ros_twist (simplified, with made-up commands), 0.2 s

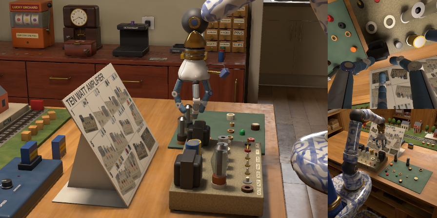R 513 48 161, 0 1 -100, 70 72 1, 40, tips 0 -28 147, 24 13 147, -24 14 146. Base. Camera 341 1435 594, 17 -94 -30, -98 -18 0

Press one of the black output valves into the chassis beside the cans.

twist: {linear: {x: 0.078, y: -0.212, z: -0.026}, angular: {x: -0.04, y: -0.01, z: 0.53}}
gripper: {position: 0.040}
thumb: {thumb_x: 0.000, thumb_y: 0.000, thumb_z: 0.000}
index: {index_x: 0.000, index_y: 0.000, index_z: 0.000}
middle: {middle_x: 0.000, middle_y: 0.000, middle_z: 0.000}
cmd_vel: {linear: {x: 0.000, y: 0.000}, angular: {z: 0.00}}
